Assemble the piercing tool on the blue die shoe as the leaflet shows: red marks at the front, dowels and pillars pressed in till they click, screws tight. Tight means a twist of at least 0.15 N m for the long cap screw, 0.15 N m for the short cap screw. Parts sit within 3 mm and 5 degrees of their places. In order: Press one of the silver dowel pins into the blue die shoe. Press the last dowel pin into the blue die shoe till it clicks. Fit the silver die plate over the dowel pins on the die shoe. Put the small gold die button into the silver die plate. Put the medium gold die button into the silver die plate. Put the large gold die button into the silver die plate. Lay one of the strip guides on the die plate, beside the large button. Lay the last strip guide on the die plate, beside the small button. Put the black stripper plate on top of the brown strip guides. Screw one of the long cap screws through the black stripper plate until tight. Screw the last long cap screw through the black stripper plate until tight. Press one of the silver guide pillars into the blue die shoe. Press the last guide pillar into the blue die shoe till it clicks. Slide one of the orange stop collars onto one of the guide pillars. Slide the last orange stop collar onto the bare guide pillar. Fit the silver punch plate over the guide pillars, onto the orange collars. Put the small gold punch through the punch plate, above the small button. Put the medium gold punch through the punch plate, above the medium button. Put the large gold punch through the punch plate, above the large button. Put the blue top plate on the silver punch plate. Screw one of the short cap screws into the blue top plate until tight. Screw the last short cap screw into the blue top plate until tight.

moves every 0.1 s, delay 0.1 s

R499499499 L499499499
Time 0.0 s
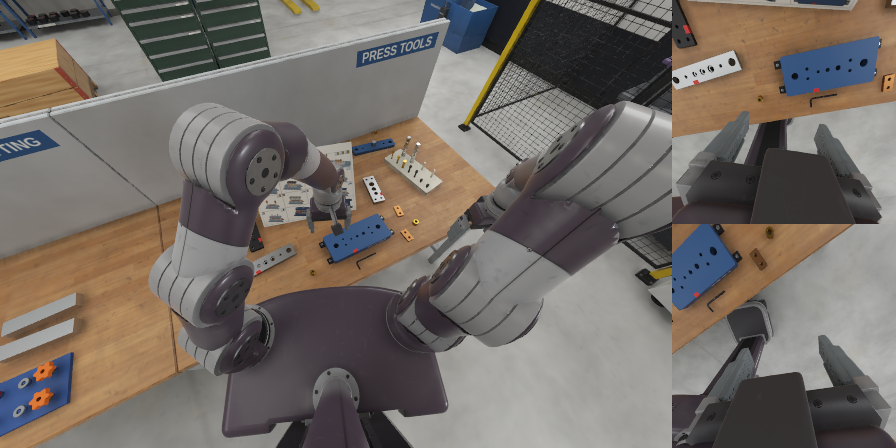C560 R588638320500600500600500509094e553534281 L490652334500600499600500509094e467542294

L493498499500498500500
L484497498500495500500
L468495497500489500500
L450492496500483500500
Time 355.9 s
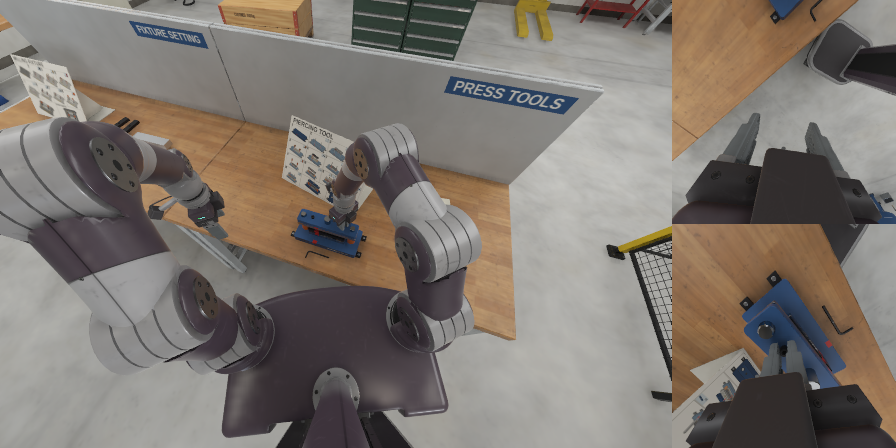C560 R502684353501600500423501436012e516566320 L413640329500600500537500407066e435537282

hold
R500500499500500500510
R500500499500500500508
hold
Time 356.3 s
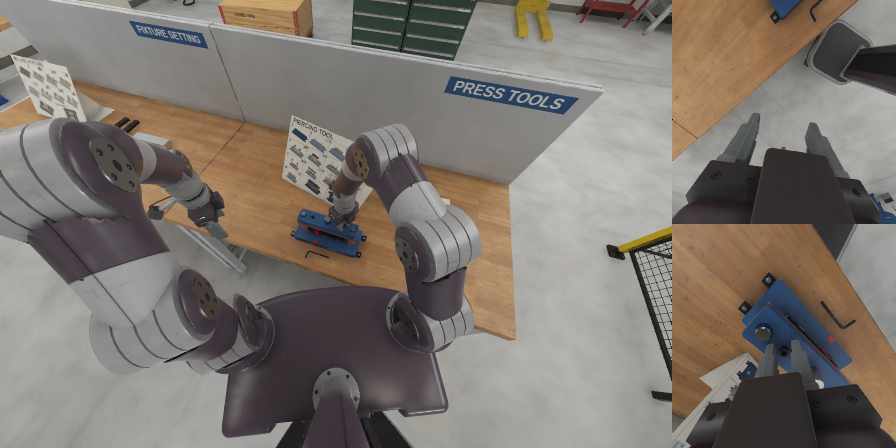C560 R502684353501600500420500440020e516566320 L413640329500600500537500407066e435537282

hold
hold
R501497499500493500500
R501495499500483500500
R501496499500466500500
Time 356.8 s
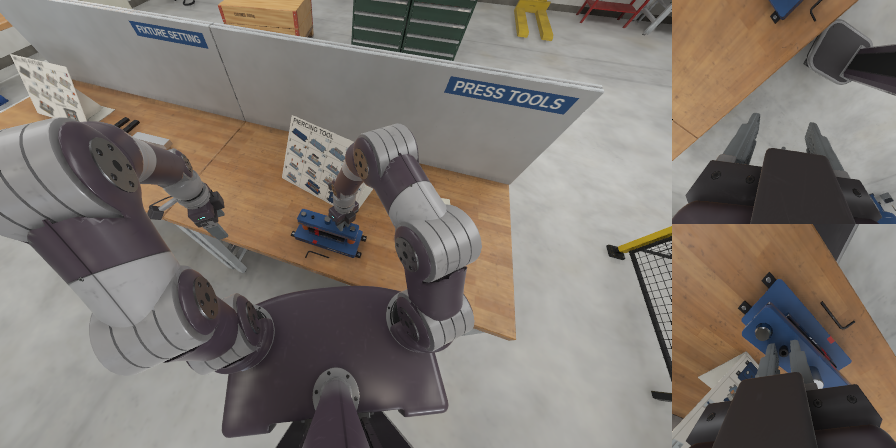C560 R502684353501600500425500434020e517566320 L413640329500600500537500407066e435537282

R501498500500453500500
R500499500500447500500
R500499499500445500500
R501499499500445500500
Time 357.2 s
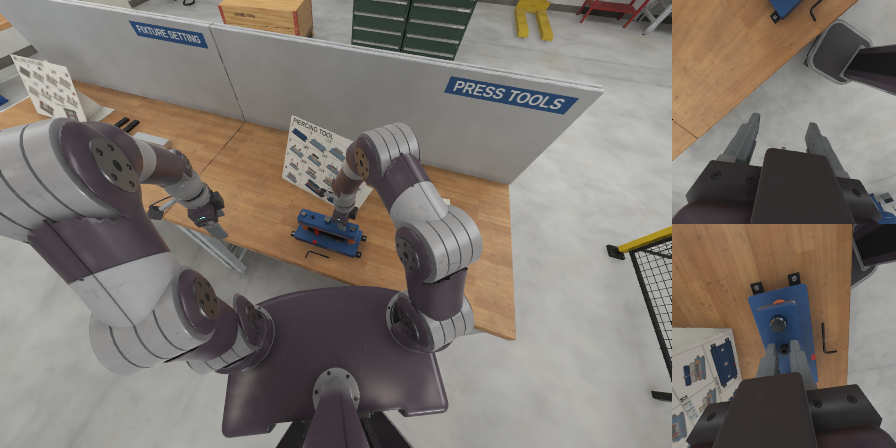C560 R502683353500600500474500404020e517566320 L413640329500600500537500407066e435537282

R501499499500445500500
R501500499500446500500
R501500499500446499500
R501499499500445499500
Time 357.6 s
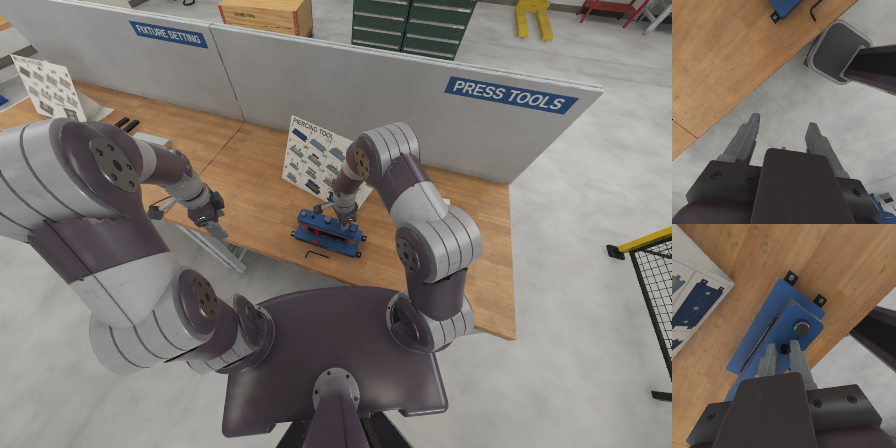C560 R502683353500600500552500415020e517565320 L413640329500600500537500407066e435537282

R500499499500445500500
R500499499500446500500
R501500499500445499500
R501499499500445499500
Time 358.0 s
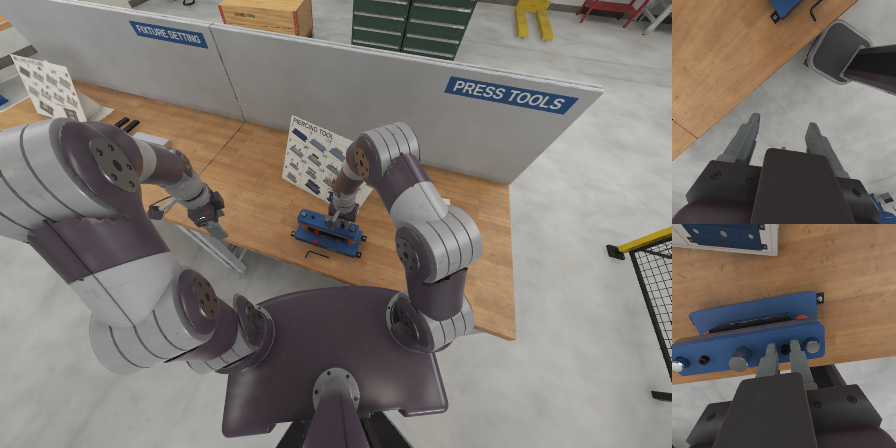C560 R502683353500600501598500479020e517565320 L413640329500600500537500407066e435537282

R501499499500445499500
R501499499500445500500
R501499499499446500500
R501499499500446499500
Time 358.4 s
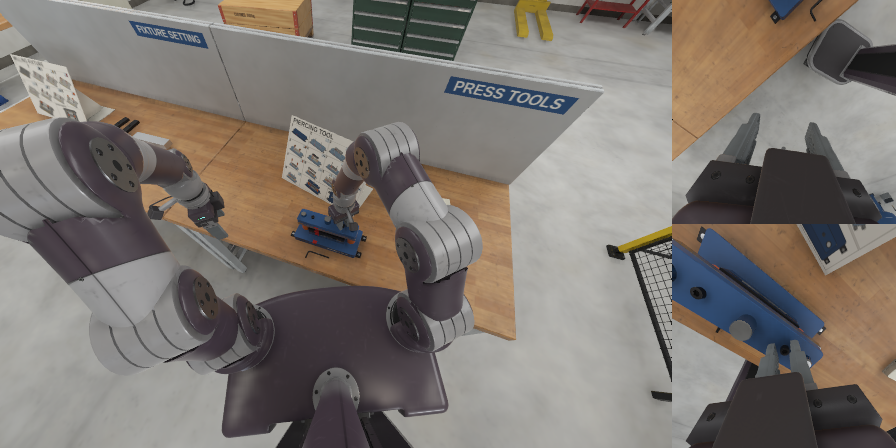C560 R502683353500600501582500557020e517565320 L413640329500600500537500407066e435537282

R501500499500445499500
R500500499500445499500
R500499499500445500500
R501499499500445500500
